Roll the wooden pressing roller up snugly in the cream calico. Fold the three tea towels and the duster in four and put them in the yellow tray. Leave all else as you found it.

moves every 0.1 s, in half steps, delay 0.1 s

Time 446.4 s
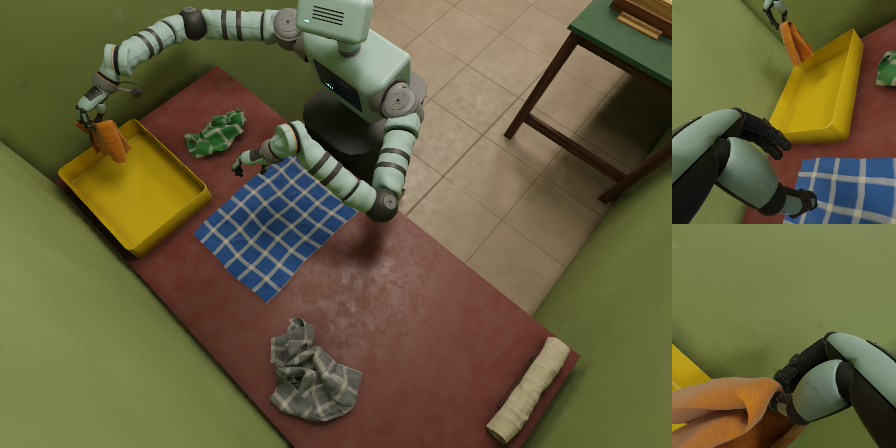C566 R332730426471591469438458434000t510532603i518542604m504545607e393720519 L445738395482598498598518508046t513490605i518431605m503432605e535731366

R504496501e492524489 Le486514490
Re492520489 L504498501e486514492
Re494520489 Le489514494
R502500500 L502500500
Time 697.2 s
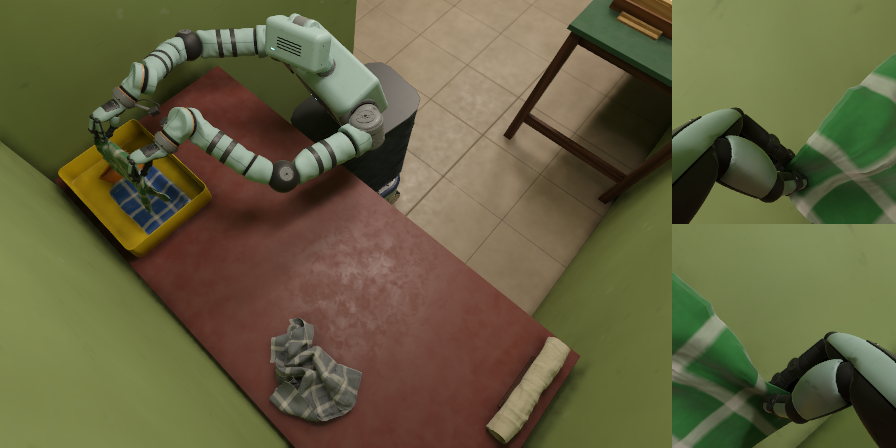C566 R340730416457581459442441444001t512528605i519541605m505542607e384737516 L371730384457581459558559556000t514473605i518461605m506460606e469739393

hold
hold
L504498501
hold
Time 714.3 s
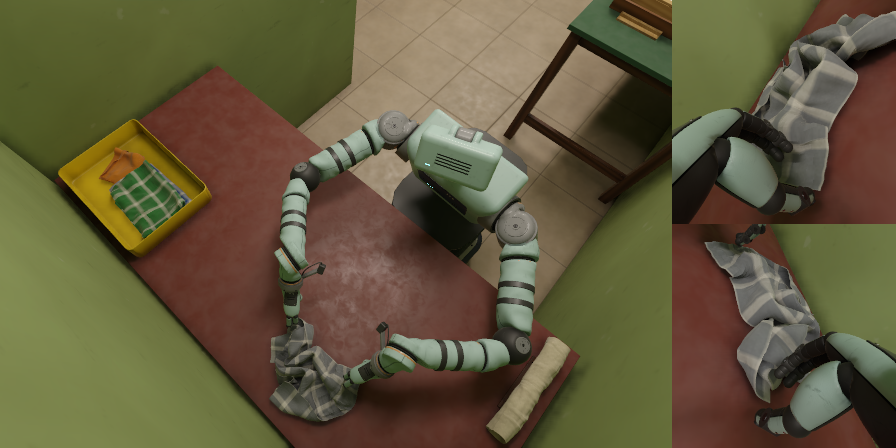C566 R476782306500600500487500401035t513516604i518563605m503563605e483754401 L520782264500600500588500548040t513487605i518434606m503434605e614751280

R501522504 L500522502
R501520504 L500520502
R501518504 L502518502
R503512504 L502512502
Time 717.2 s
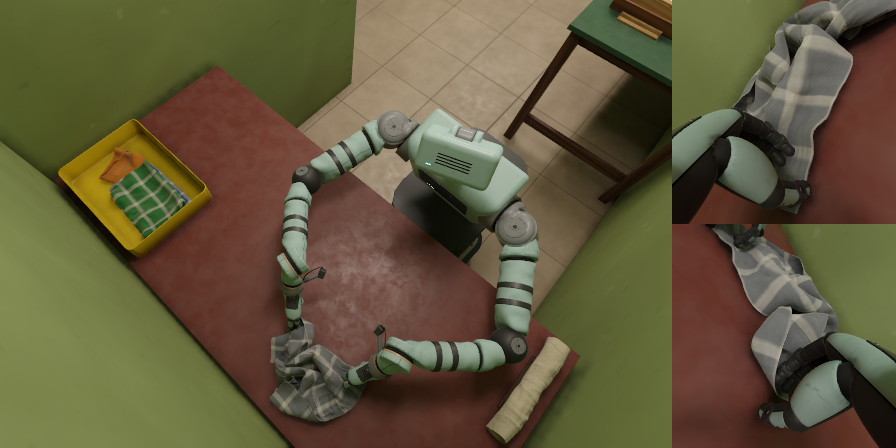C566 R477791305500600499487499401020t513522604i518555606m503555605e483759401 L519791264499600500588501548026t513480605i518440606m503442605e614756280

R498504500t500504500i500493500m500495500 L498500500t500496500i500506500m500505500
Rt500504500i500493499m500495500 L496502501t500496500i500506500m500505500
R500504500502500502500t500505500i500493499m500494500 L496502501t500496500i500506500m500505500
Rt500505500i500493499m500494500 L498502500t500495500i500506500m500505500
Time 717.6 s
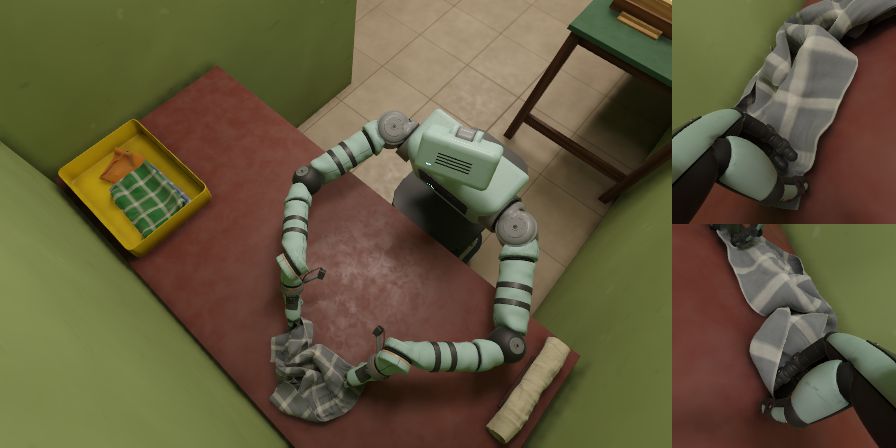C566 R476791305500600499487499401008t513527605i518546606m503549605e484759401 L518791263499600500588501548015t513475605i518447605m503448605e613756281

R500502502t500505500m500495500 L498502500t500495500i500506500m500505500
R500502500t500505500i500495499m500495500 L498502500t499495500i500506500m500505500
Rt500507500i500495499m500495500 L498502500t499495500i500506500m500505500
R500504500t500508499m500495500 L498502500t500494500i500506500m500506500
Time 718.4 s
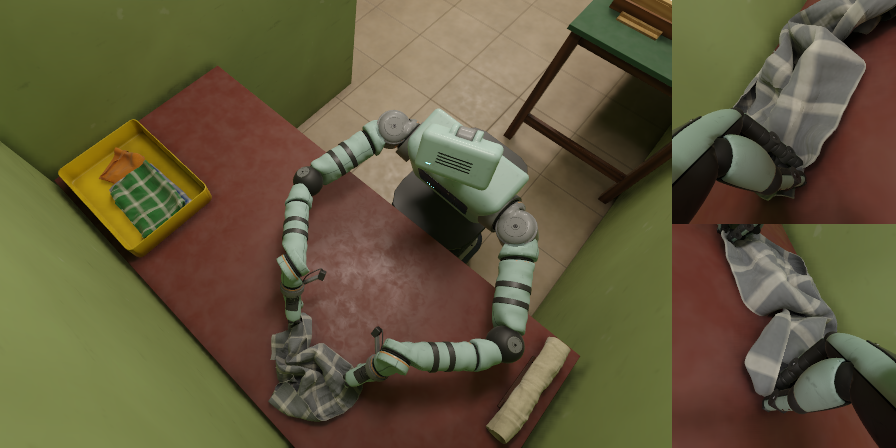C566 R476791304500600500487500401000t512531606i518541605m503538605e484759400 L517791263500600500588500548001t513470606i519457606m503457606e612756281

Rt506542475i495474484m501488492 Lt503468484i497520490m501510494
Lt505460476i497526485m501514492
hold
Rt507539476
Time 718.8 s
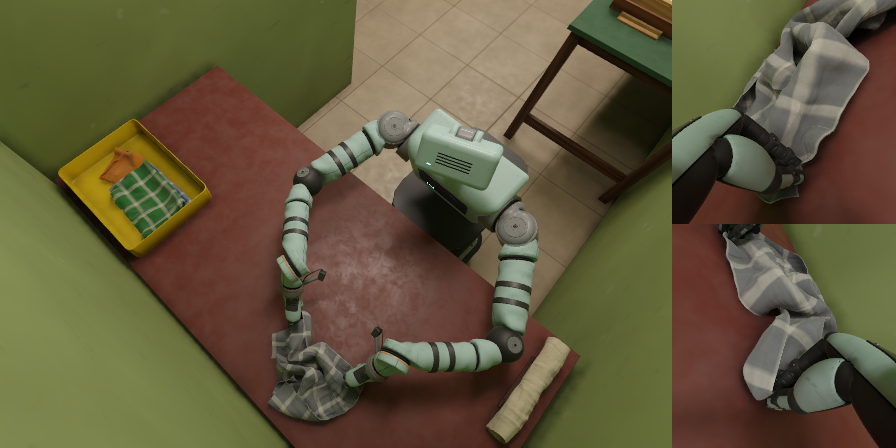C566 R476791304500600500487500401000t511534605i518538604m504537604e484759400 L517791263500600500588500548000t513468605i518457606m503458605e612756281

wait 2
R500500502t506534481i496481488m501491494 L500498502t504466482i497523488m500511494
R501494504t505530484i497483490m501492495 L501494504t503470485i498520490m500510494
R503488504t505528487i497485492m501493496 L501488504t502472487i498518491m500509495
R503480506t505525489i497486493 L503480504t502474488i498517492m499508495
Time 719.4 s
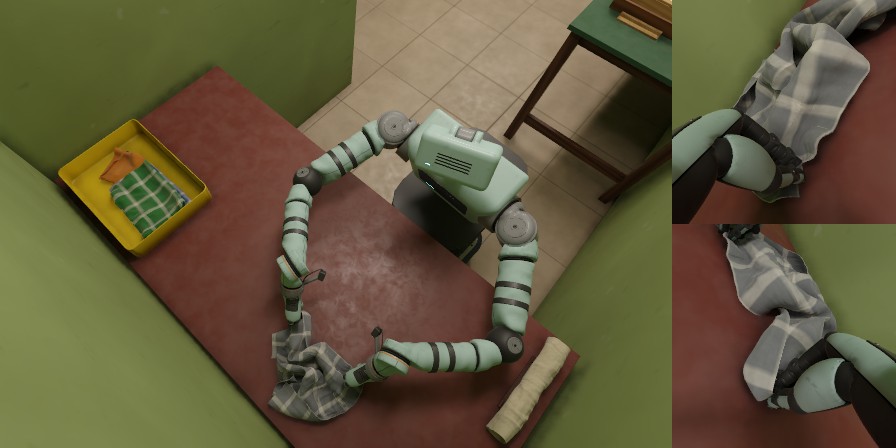C566 R476791304500600500487500401000t510535605i518538604m504536604e484759400 L517790263500600500588500548000t514468605i518457606m505458606e612755281

R505474507t505523490m501495498 L503474506t502475490i498516493m498507496
R505474507t505522491i497487494m501496498 L503472506t501477490
R503474506t504521491 L503474506t501477491i498515494
R503474504500500498500i497488494 L503476506
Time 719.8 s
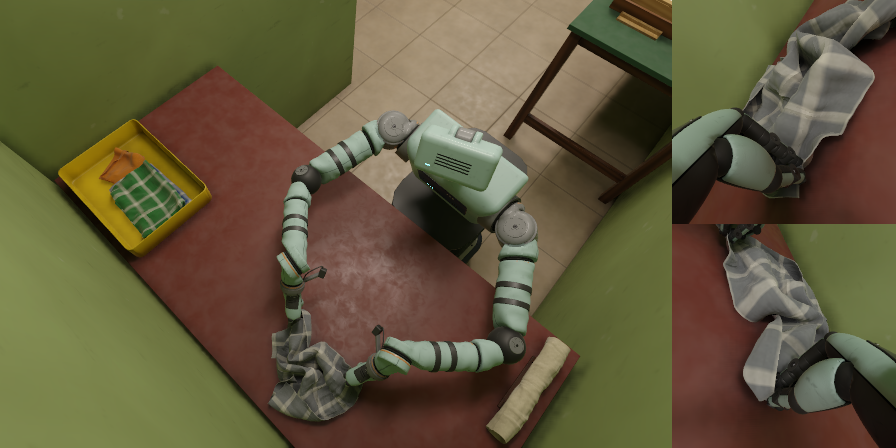C566 R477786305500600500487500401000t510535605i519539604m503536604e483756400 L518786263500600500588500548000t515468606i519457606m503458605e612753281

R505476503t504520492 L503476504m501507497
R505480505 L503478504
R503484506i497489494 L503484504t501478491
R501488504t504519492 L503488504m500506497
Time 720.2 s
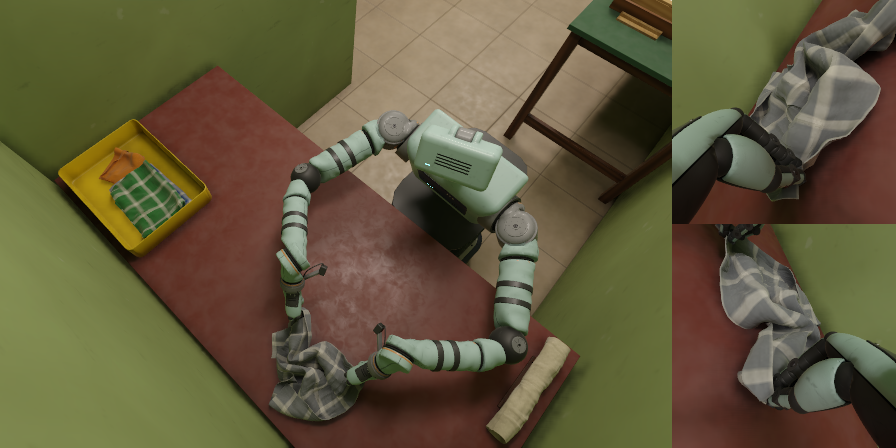C566 R477781305500600500487500401000t511536605i519539604m503536604e483754400 L518781264500600500588500548000t514468606i518457606m504459605e612751280

R503492504
hold
hold
R500498502
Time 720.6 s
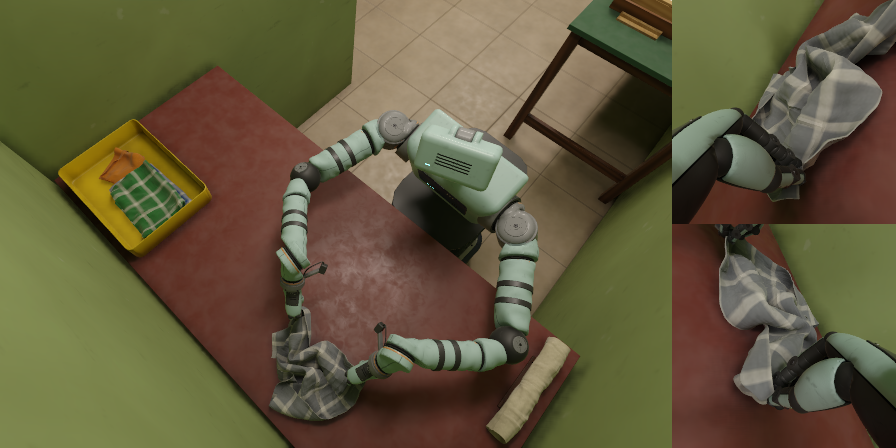C566 R478780306500600500487500401000t511536605i519540605m503536604e483753400 L518780264500600500588500548000t514468606i517457606m503459605e612750280

Ri497488495m501496498 Li499514494
L500496502
R501490506 L503490504
R501484508500502500500 L505484505
R502474512498502500500 L507474505498500502500
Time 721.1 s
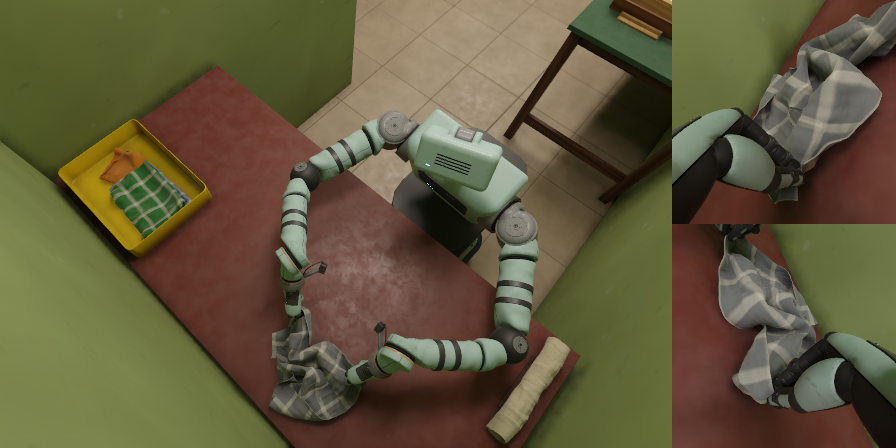C566 R477779306500600500487500401000t511536605i518540605m505537605e483753401 L518779264500600500588500548000t512468606i515457605m503459605e612750280

R501468516496502501500 L507466505
R498462521496504501500 L510462508498500502500
R498458521496506501500 L512458508499500504500
R498456521496506501500 L514456508497500505500
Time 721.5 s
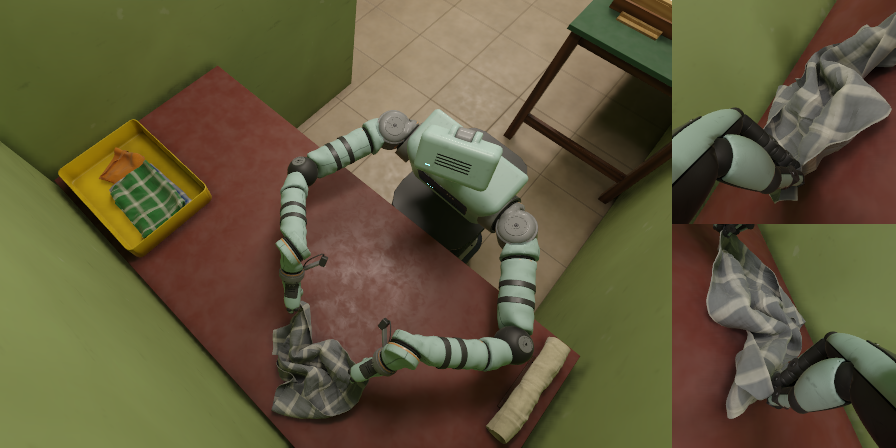C566 R477772309500600498485498401000t511536605i518540605m505537605e481750403 L520772265498600499588503548000t512469606i515457605m503459605e614747280

R498456523496504501500 L514458508497500505500
R496458525494504501500 L514458508499500504500
R496458525494506501500 L514458510497500505500
R496460525494506501500 L516458509497500505500
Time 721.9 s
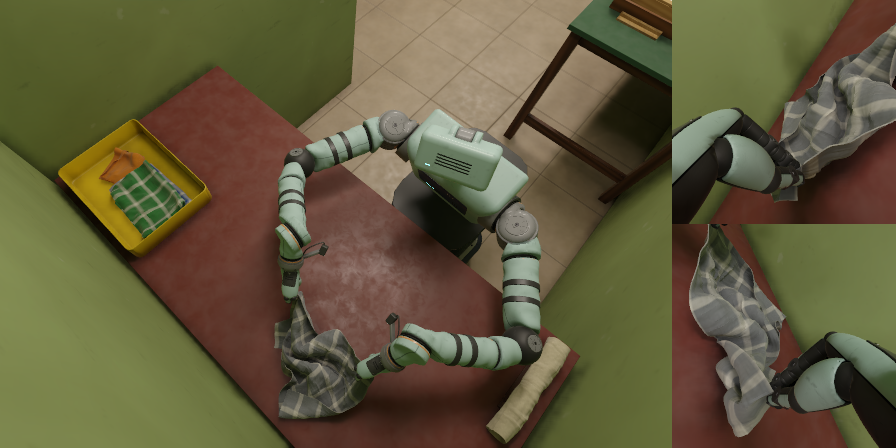C566 R476763313499600494481493402000t511536605i518540605m505536605e479747408 L523763266494600497588507548000t512469606i515457605m503459605e617743279

R496460525492506503500 L517458507497500507500
R496460525492508503500 L516460509497500507500
R497460527492508501500 L518460509497502507500
R495460527492508501500 L520460509495502507500
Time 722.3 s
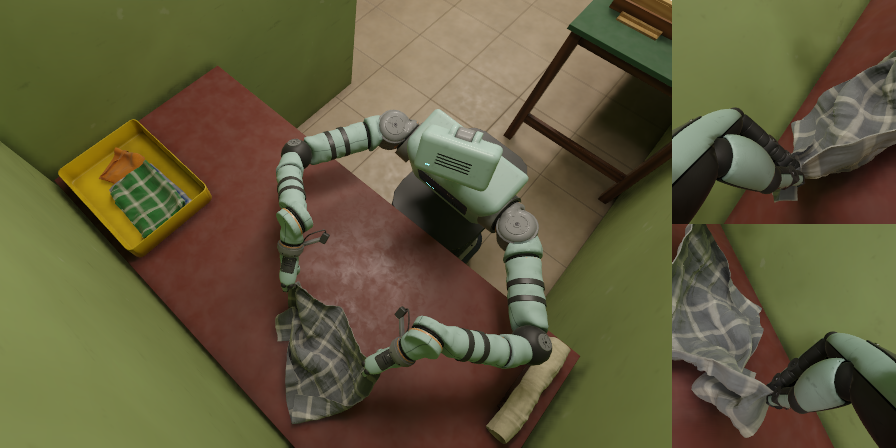C566 R475755318496599488475488404000t511536605i518540605m505536604e477743413 L526755268489599494587512548000t512469606i515457605m503459605e621740279

R495460527492508501500 L520460509495502509500
R495460529492508503500 L520460511495502509500
R495462529490508504500 L522462510495502509500
R495466527490508502500 L520464509497502509500
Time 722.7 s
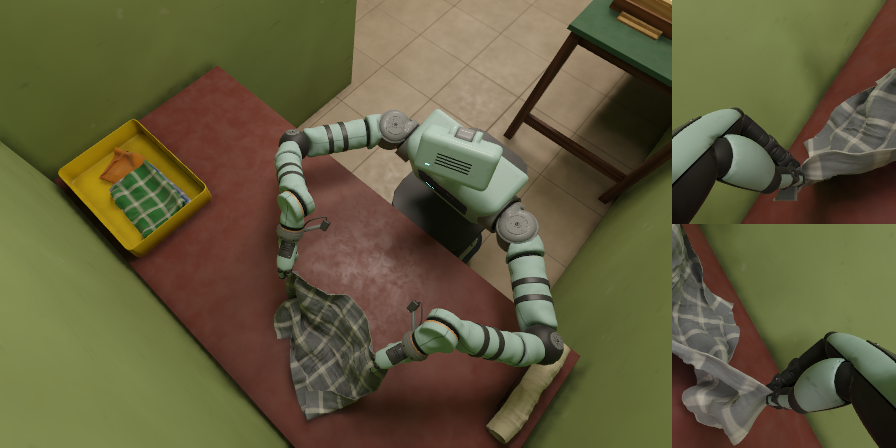C566 R473747324493598482470481407000t511536605i518540605m505536604e475740420 L530747269483598491587520546000t512469606i515457605m503459605e626737279

R494470523492508501500 L517470507497502507500
R495476517494506501500 L513478506497502505500
R498484513496504501500 L509484507499502504500
R501492508 L507490503
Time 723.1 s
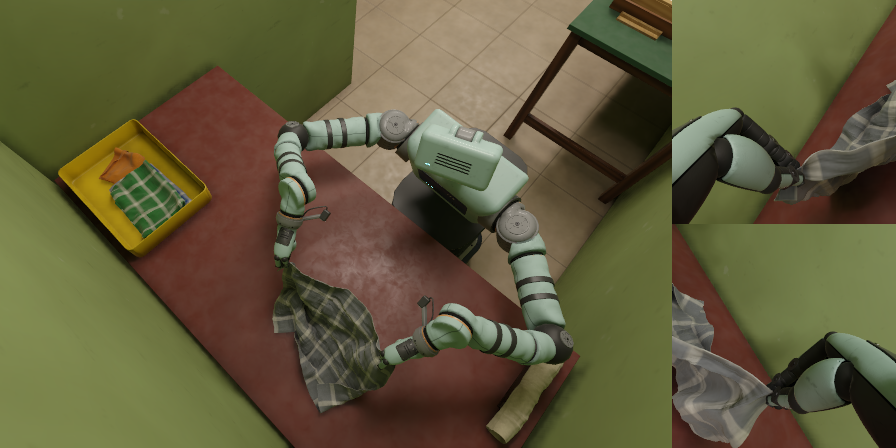C566 R472741328491597477465475410000t511535605i518540605m505536604e474738425 L533741271478597489586525544000t512469606i515457605m503459605e630735279

hold
R500496502
hold
L501496504498500500500
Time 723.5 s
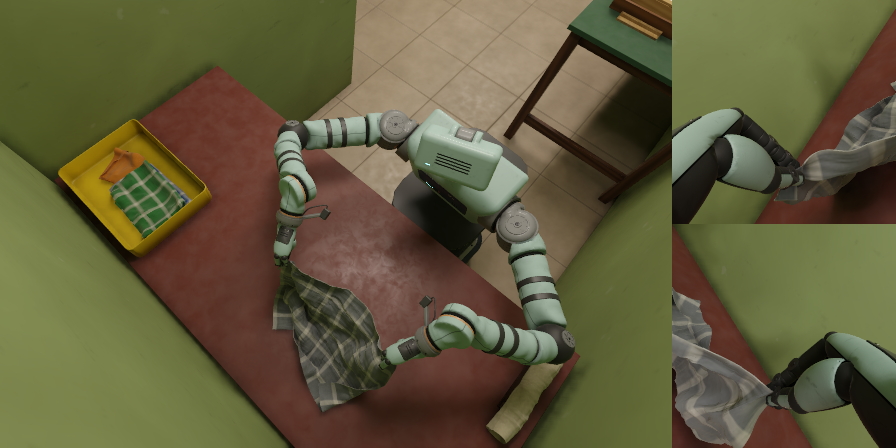C566 R472741329491597477465475410000t511535605i518540605m505536604e474738425 L533741271477597489586525544000t512469606i515457605m503459605e631735279

hold
hold
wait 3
R503494504498500502500 L502496502
R503486504e504490499 L503486504e498490502
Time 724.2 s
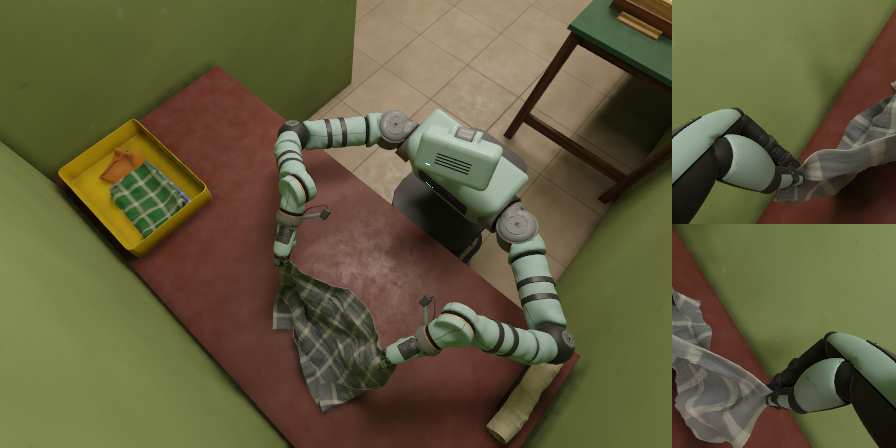C566 R472741329491597477465475410000t511535605i518540605m505536604e474738425 L533741271477597488586526543000t512469606i515457605m503459605e631735279

R503472504e509474503 L505470505e499476506
R505456507e515462503 L505456505498500502500e500464510
R505450507498500500500e517456503 L505450505e498458514
R505444503e518448501 L505444503e497452515
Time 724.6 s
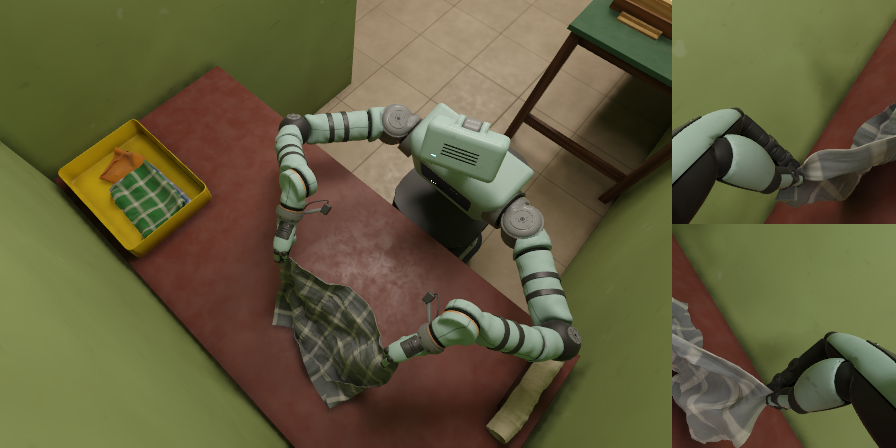C566 R472733329490596476465474410000t511535605i518540605m505536604e476732427 L534733271476596488586527543000t512469606i515457605m503459605e632730281

R502448502e518452497 L500448502e494454513
R500456500e518458497 L500456500e494460513
R500456500e518456497 L500456500e496458513
R500458502e516458499 L500458502e498458513
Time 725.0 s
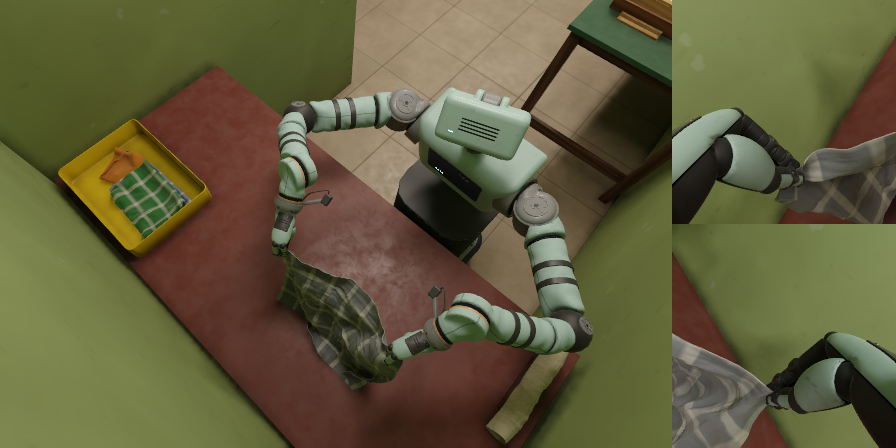C566 R472722329490596475465473410000t511535605i518540605m505536604e480720428 L534722271476596488586527543000t512469606i515457605m503459605e632719284

R503464504e516464497 L503464504e496464513
R502462502e516462497 L500460502e496462513
R500458502e516458497 L500458500e494460513
R500462502e515464495 L500462502e496464513
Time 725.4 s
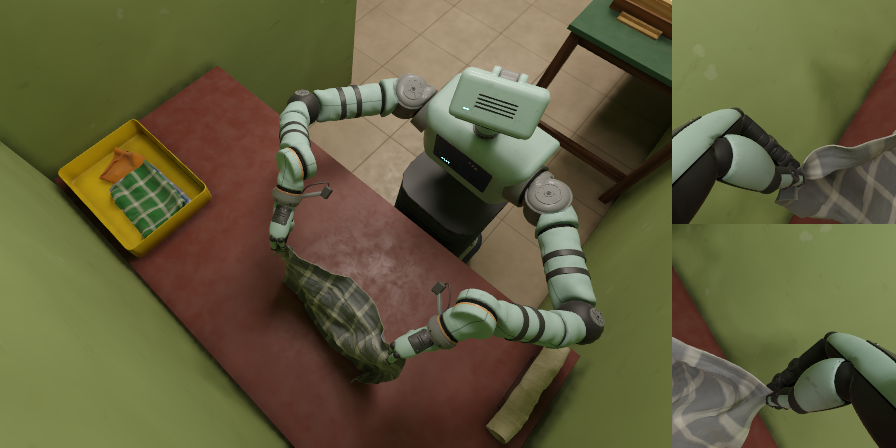C566 R472714329490596475465473410000t511535605i518540605m505536604e483710428 L534714271476596488586527543000t512469606i515457605m503459605e633709287

R500460500e517462495 L500460502e494464513
R500458500e517458495 L500458502e494460513
R500458502e517460495 L502458502e494460513
R500462502e517462495 L500462502e492462514
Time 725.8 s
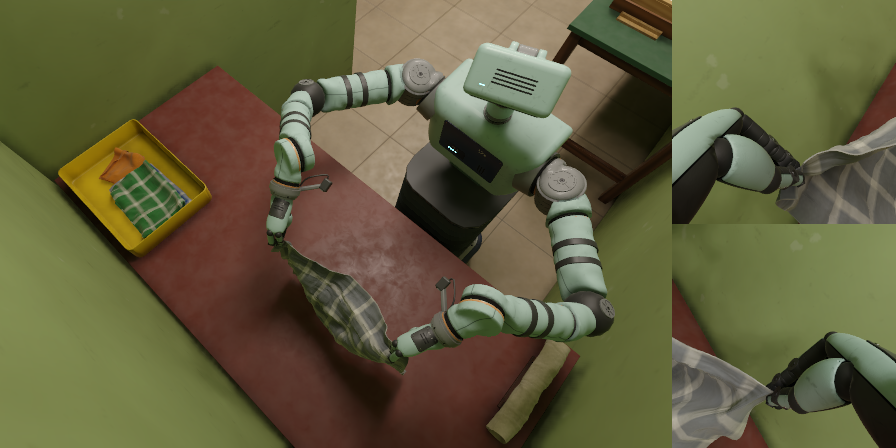C566 R472705329490596475465473410000t511535605i518540605m505536604e486701428 L534705271476596488586527543000t512469606i515457605m503459605e633699290

R500462500e517460493 L500460500e492462514
R498466500e517462493 L500466500e492464514
R500474502502500500500e515470493 L500474500e494470511
R500484502 L498486500
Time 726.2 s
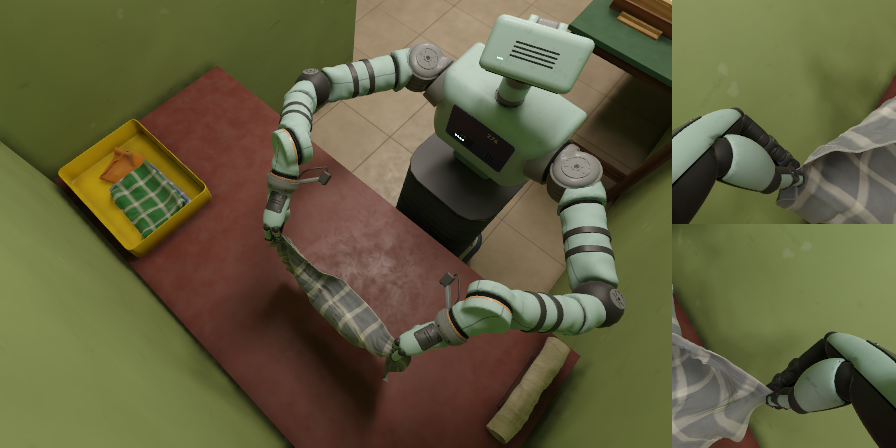C566 R472698329490596476465474410000t511535605i518540605m505536604e490692428 L534698271476596488586527543000t512469606i515457605m503459605e632691292

R500496500 L498496500500500498500
L500500500
hold
hold
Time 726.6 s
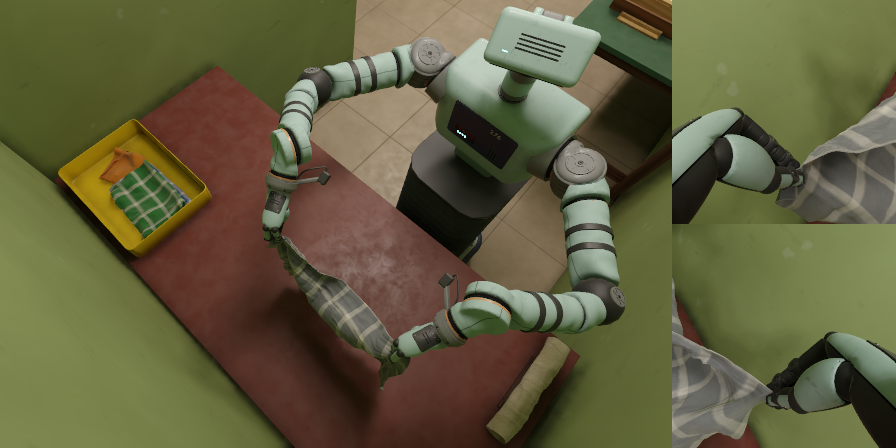C566 R471698328490597477465475410000t511535605i518540605m505536604e491690428 L533698270477597488586525543000t512469606i515457605m503459605e632689293

L505490505500500502500
L503492506
hold
hold
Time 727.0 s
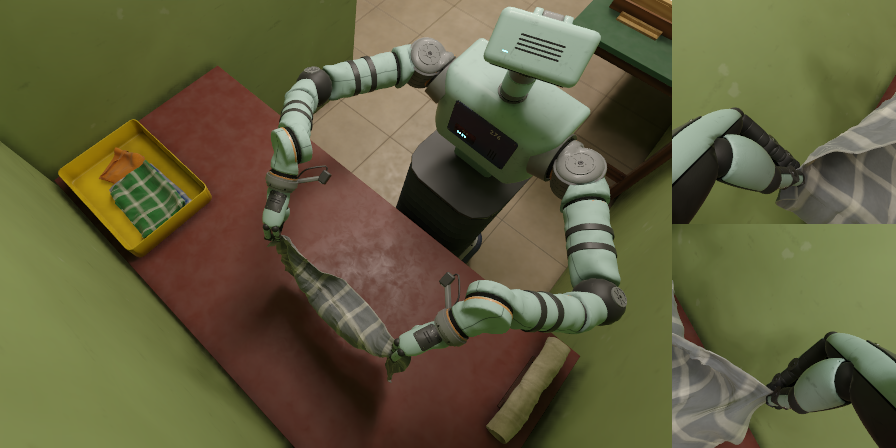C566 R472697329490597476465474410000t511535605i518540605m505536604e491690428 L533697271477597488586526543000t512469606i515457605m503459605e632689293

hold
hold
hold
hold
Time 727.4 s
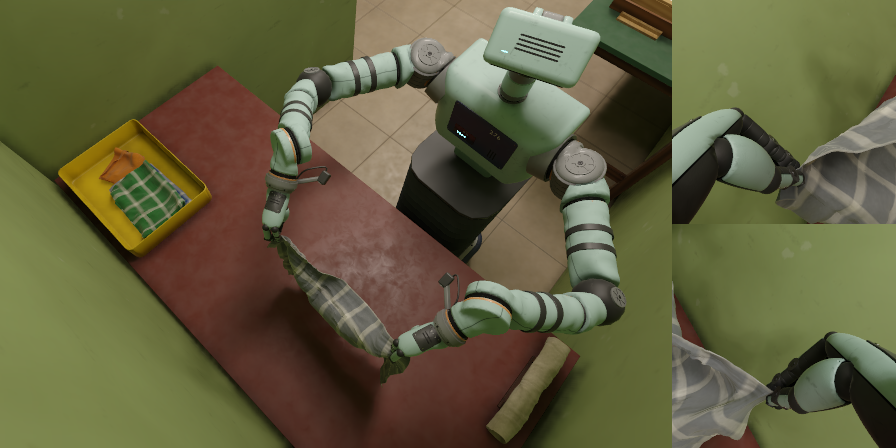C566 R472697329490597476465474410000t511535605i518540605m505536604e491690428 L533697271477597488586526543000t512469606i515457605m503459605e632689293

hold
hold
L502496502
hold
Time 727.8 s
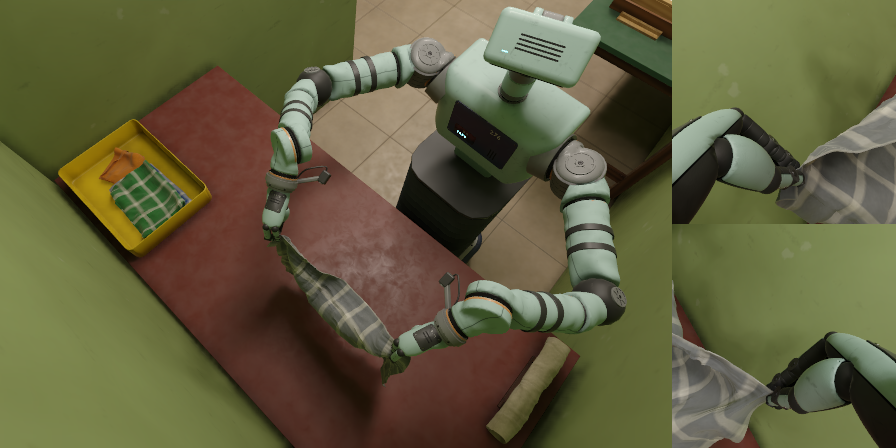C566 R472697329490597476465474410000t511535605i518540605m505536604e491690428 L533697271477597488586526543000t512469606i515457605m503459605e632689293

hold
hold
hold
hold
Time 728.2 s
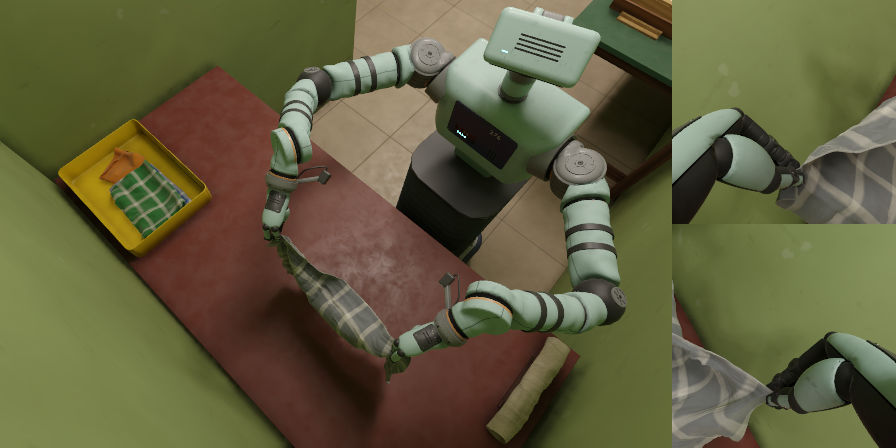C566 R472697329490597476465474410000t511535605i518540605m505536604e491690428 L533697271477597488586526543000t512469606i515457605m503459605e632689293

hold
hold
hold
hold
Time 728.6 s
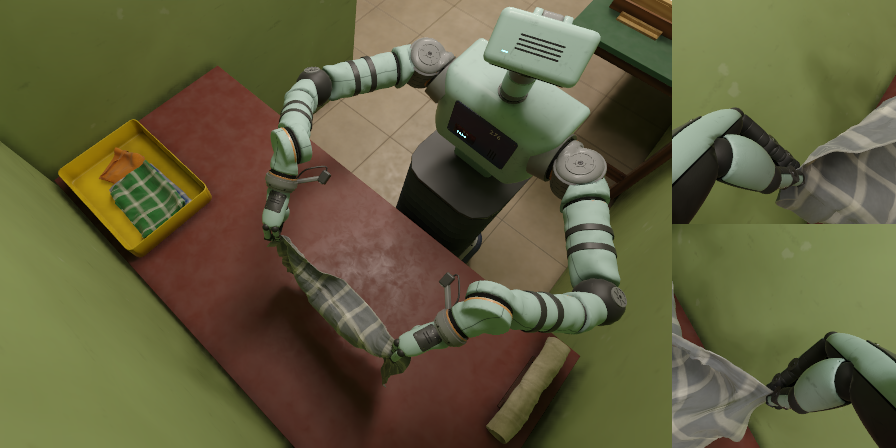C566 R472697329490597476465474410000t511535605i518540605m505536604e491690428 L533697271477597488586526543000t512469606i515457605m503459605e632689293

hold
hold
hold
hold
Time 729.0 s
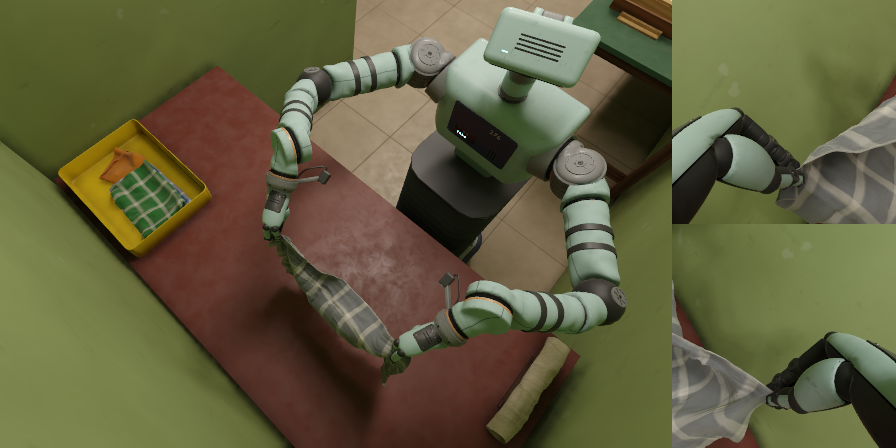C566 R472697329490597476465474410000t511535605i518540605m505536604e491690428 L533697271477597488586526543000t512469606i515457605m503459605e632689293

hold
hold
hold
hold
hold
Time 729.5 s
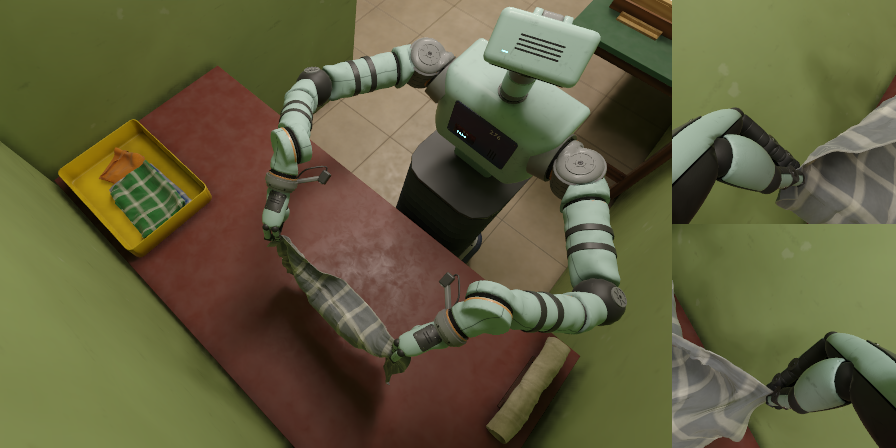C566 R472697329490597476465474410000t511535605i518540605m505536604e491690428 L533697271477597488586526543000t512469606i515457605m503459605e632689293

hold
hold
hold
hold
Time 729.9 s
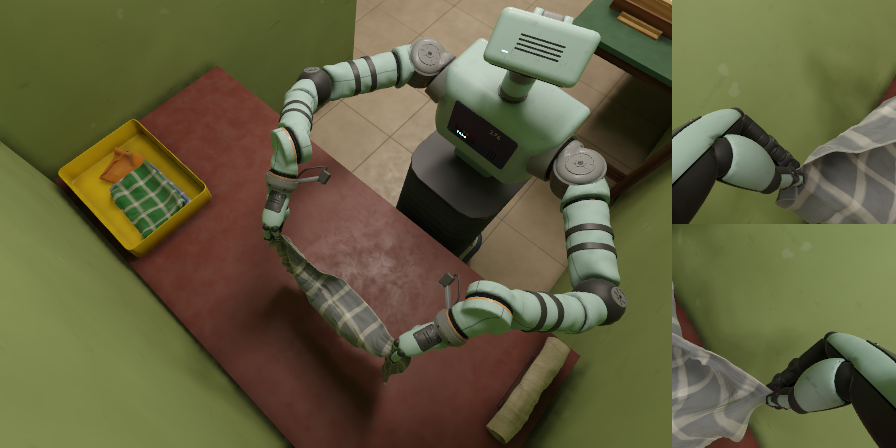C566 R472697329490597476465474410000t511535605i518540605m505536604e491690428 L533697271477597488586526543000t512469606i515457605m503459605e632689293

hold
hold
hold
hold
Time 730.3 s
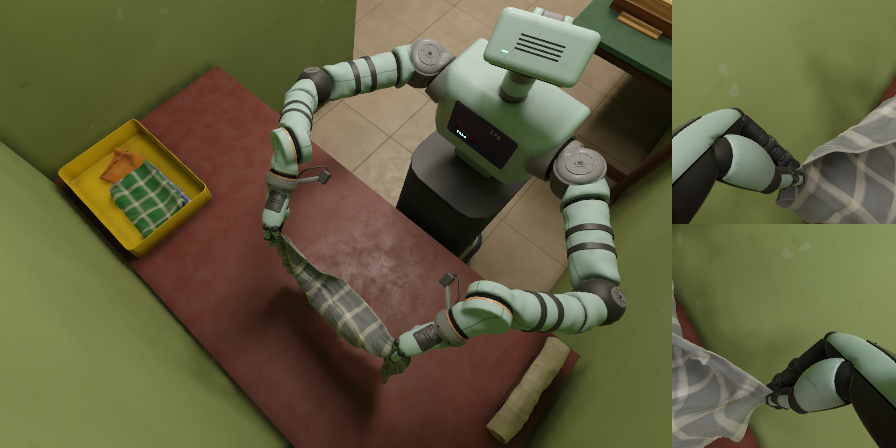C566 R472697329490597476465474410000t511535605i518540605m505536604e491690428 L533697271477597488586526543000t512469606i515457605m503459605e632689293

hold
R499498504 L504498499
R497500505498500498500 L506498497
R495502507496498499500 L507500493498502502500
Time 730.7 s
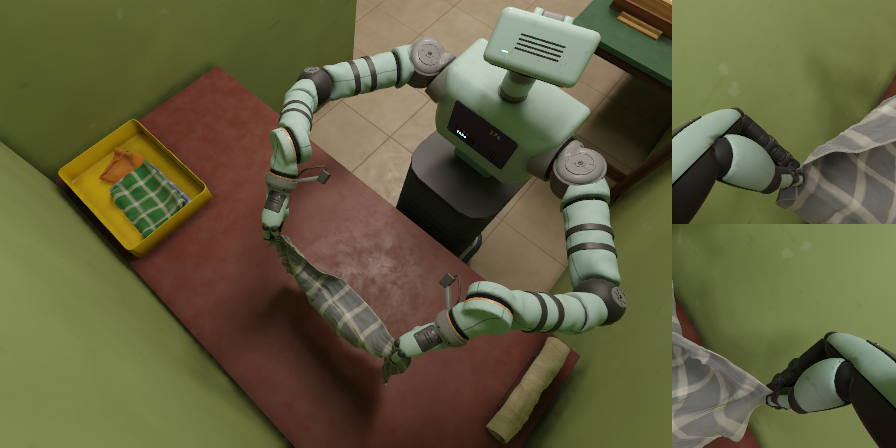C566 R471697329490597476465474410000t511535605i518540605m505536604e491690428 L534697270477597488586526543000t512469606i515457605m503459605e632689293

R491504508496498501500 L510504490499504504500
R489506508496498503500 L512504488499506504500
R490504510496496501500 L514504485499506504500
R490504510496496501500 L512506486499504504500
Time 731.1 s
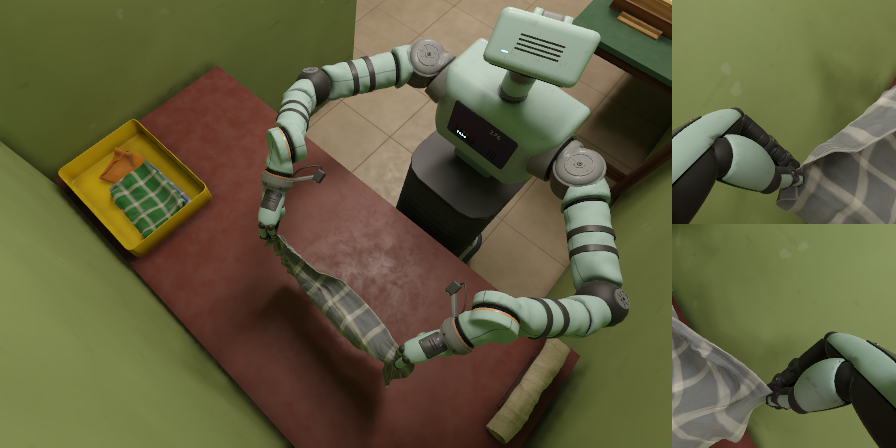C566 R469699330490596473467471410000t511535605i518540605m505536604e490692430 L536699267474596488587529540000t512469606i515457605m503459605e635691293

R489504508496498501500 L510502488499504504500
R493502507 L509502492
R495500507498500500500 L508500497
L504498499500502500500
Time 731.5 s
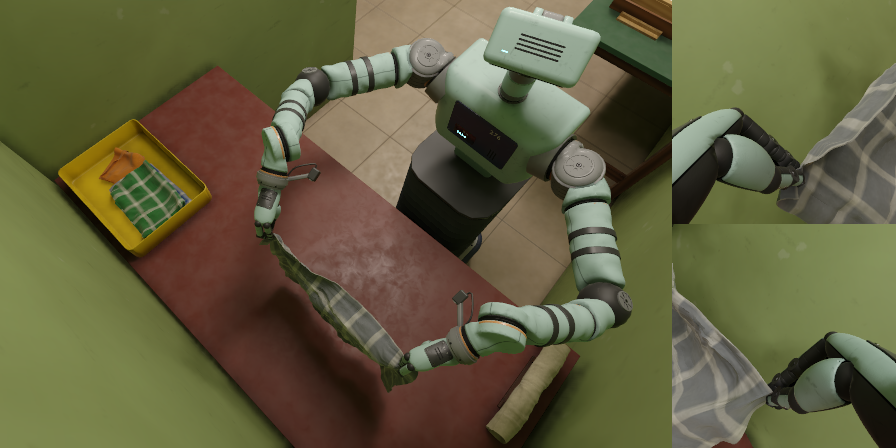C566 R467700331490595471468469410000t511535605i518540605m505536604e490694432 L537700264471595488587531538000t512469606i515457605m503459605e637693292

hold
R502498502
hold
hold
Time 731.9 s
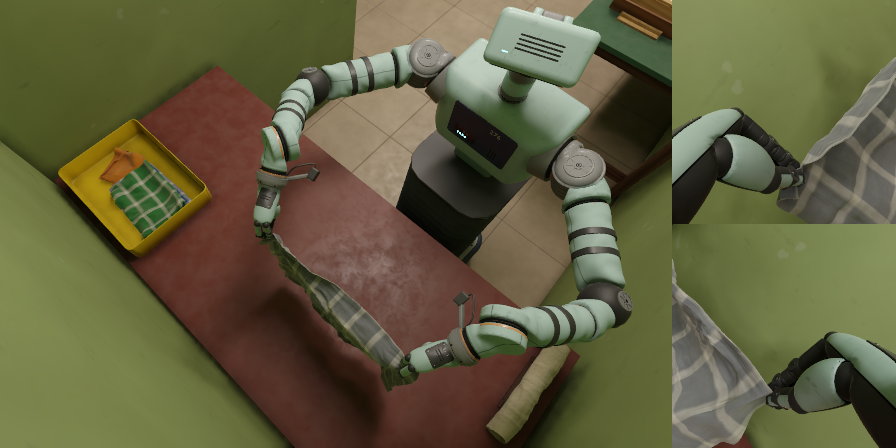C566 R466700331490595471468469410000t511535605i518540605m505536604e489694432 L537700264471595489588531537000t512469606i515457605m503459605e638693292

hold
hold
hold
R493498497498500500500 L495498497498500502500
R486500492496500501500 L488500490
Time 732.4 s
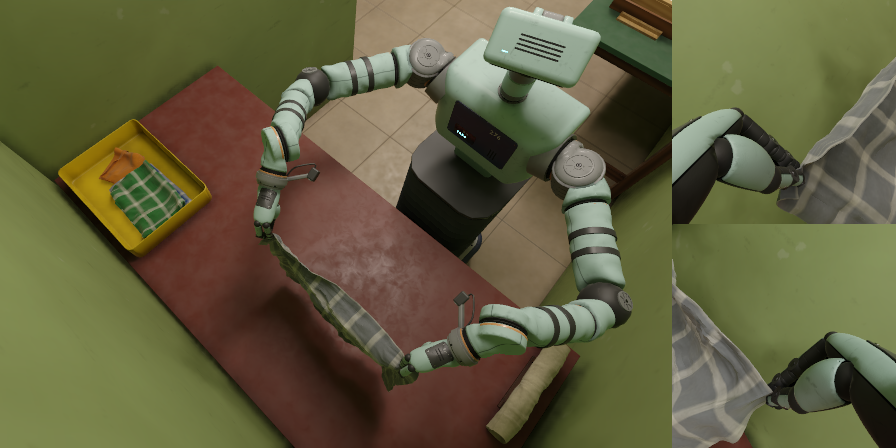C566 R466700331490595471468469410000t511535605i518540605m505536604e490694432 L537700264471595489588531537000t512469606i515457605m503459605e638693292

R477502486494500503500 L480504479497500505500
R468508481494500503500 L474508476495500507500
R467522485492500503500 L474520480495500509500
R475536496490500504500 L480534489495500509500
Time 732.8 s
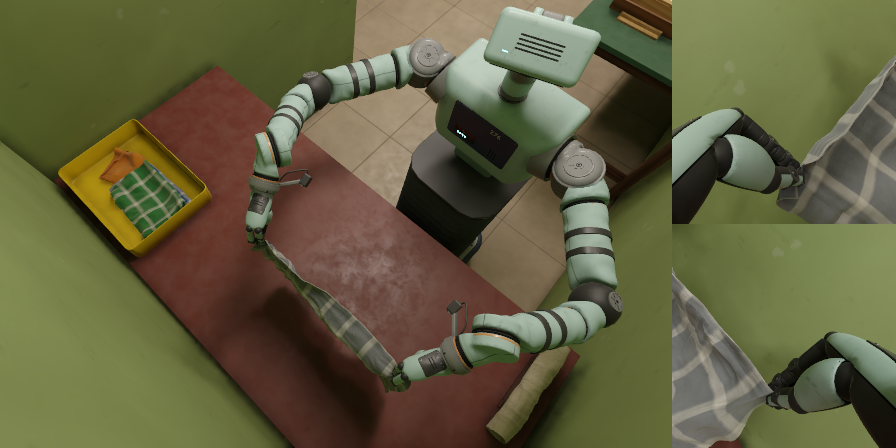C566 R461702327489594468469466411000t511535605i518540605m505536604e491695428 L533702260468594487587534536000t512469606i515457605m503459605e633695293

R492544512490500504500 L495544507495500509500
R506548523492500503500 L508548523
R517548527 L517548529497500505500
R521548529498500500500 L519548529
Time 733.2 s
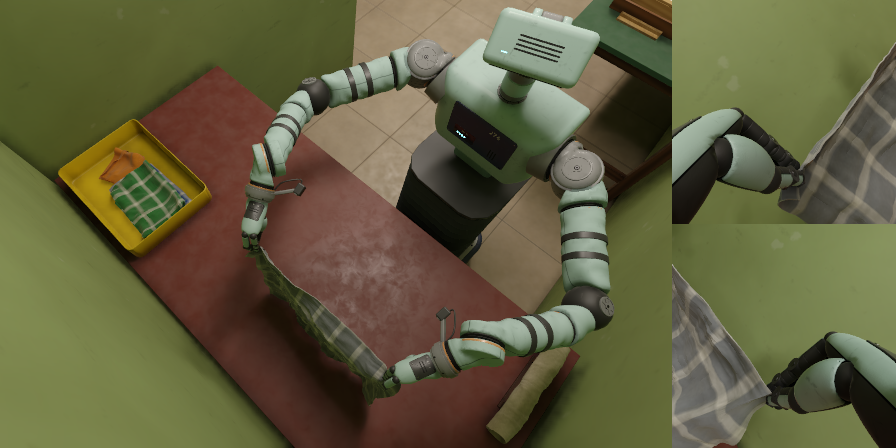C566 R458712328487592462470460414000t511535605i518540605m505536604e490703433 L531712260463592484585540535000t512469606i515457605m503459605e635702293

R523548528498498500500 L523548526498500502500
R524546530496498501500 L525548528500502502500
R526544532 L526544532500502502500
R528542532498498500500 L528542534500502502500
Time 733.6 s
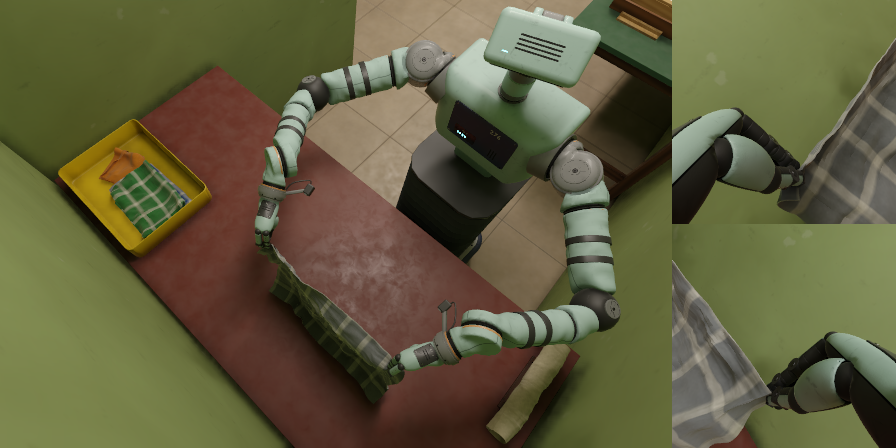C566 R463723334486591460471457414000t511535605i518540605m505536604e489711442 L535723266461591483584542535000t512469606i515457605m503459605e643709293

R530540533498496500500 L528540534498502502500
R530540533 L530540533498502502500
R530540533500498500500 L530540533
R530540533500496500500 L530540533500504500500
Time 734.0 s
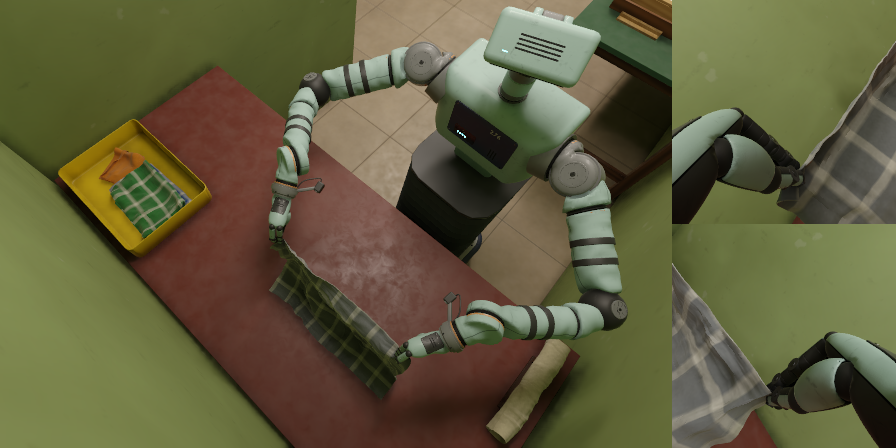C566 R469733341486590458472456415000t511535605i518540605m505536604e490718451 L541733273459590483583544533000t512469606i515457605m503459605e652715295

R530540533 L530540531
R532540531 L530540531502502500500
R530540531500498500500 L530540533
R530540533 L530540533500502500500
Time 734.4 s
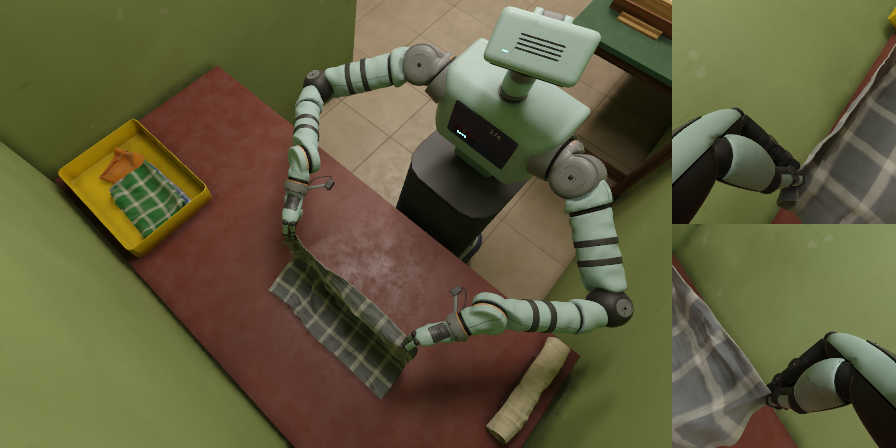C566 R475742348487590458474456414000t511535605i518540605m505536604e492724460 L548742280459590484584544532000t512469606i515457605m503459605e659720297

R532540533500498498500 L530540531
R532538533500498498500 L530540531500502500500
R530538533500498500500 L530538533
R530540533500496500500 L532538533500502500500
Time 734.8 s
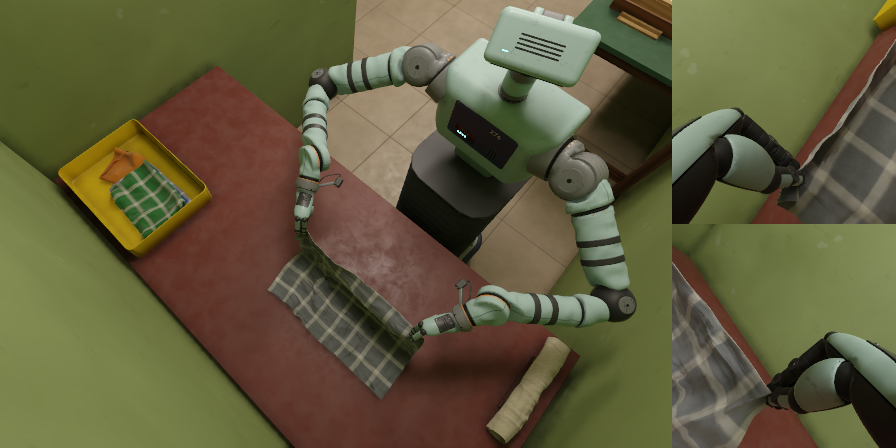C566 R482752355487590458475456414000t511535605i518540605m505536604e496730468 L554752287458589484584545531000t512469606i515457605m503459605e666726301

R532540533 L532540533500504500500
R532536533500498500500 L533538535
R532536533500498500500 L533536535
R533536535 L533536535500502498500
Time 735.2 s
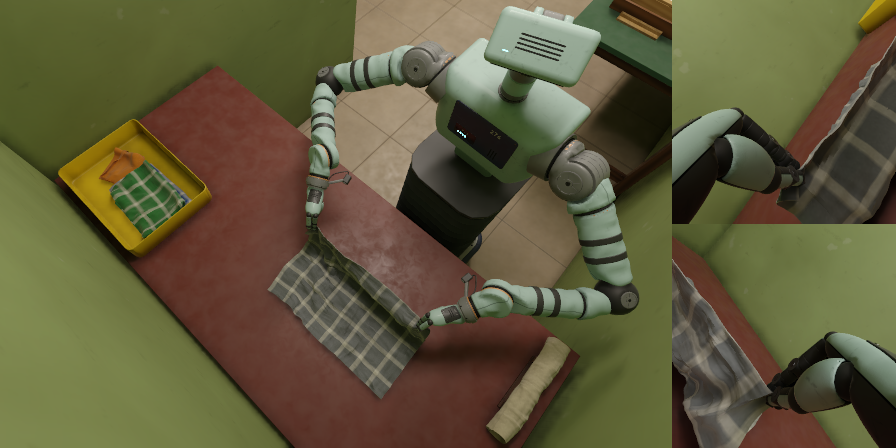C566 R489762364488590457476456413000t511535605i518540605m505536604e503737477 L562762295458589485584545529000t512469606i515457605m503459605e675733308

R533536535502496500500 L533536535500504498500
R533536535 L533536535502504498500
R534536535502496498500 L533536535502504498500
R534534535504496497500 L533534535502502498500
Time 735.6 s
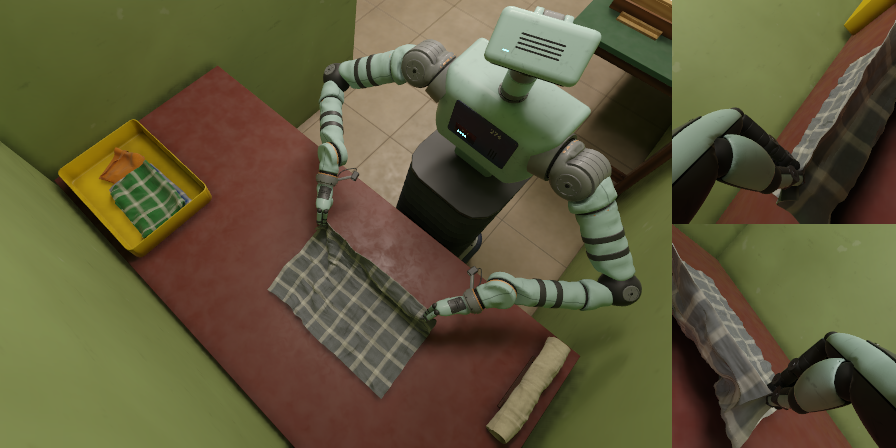C566 R496770370489590458478456413000t511535605i518540605m505536604e507739483 L568770302459590486586544527000t512469606i515457605m503459605e680736313

R535532537504498499500 L535532537501502496500
R535530539504498499500 L537530536501502496500
R535528539506498499500 L535528539501502496500
R537526536506500499500 L535526539501500494500
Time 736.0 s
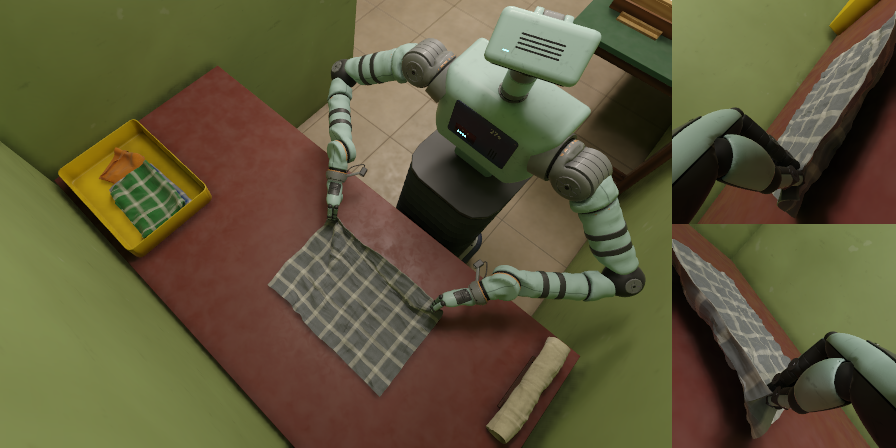C566 R504779379491591461479459411000t511536605i518540605m505536604e514742492 L577779311461591488587541526000t512469606i515457605m503459605e688740321

R534522535506500497500 L533524535503500493500
R530518531508500497500 L530520531503500493500
R523514524508500499500 L523514524501500494500
R515508516 L515506518501500496500
